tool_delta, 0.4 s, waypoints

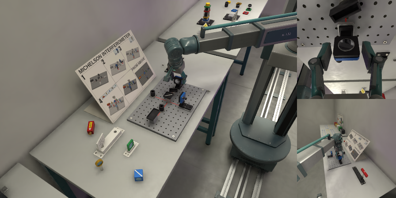R 114 721 912, 15 96 25, -86 0 51, 56. Base. Camera 800, -4 68 73, 100 6 0

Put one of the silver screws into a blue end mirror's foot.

R495509445498507514497
